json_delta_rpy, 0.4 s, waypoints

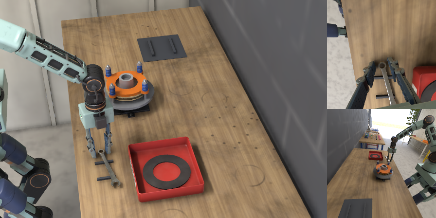R 402 -257 24, 0 1 -100, 98 21 0, 36. Base. Camera 363 -1563 1231, 14 76 -63, 98 -19 -1

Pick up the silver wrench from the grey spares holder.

{"arm": {"position": {"x": 0.3, "y": 0.0, "z": 0.5}, "rotation": {"roll": -0.1, "pitch": -0.3, "yaw": 0.0}, "grip": 0.13}, "base": {"forward": 0.2, "left": -0.1, "turn_left": 0.0}}
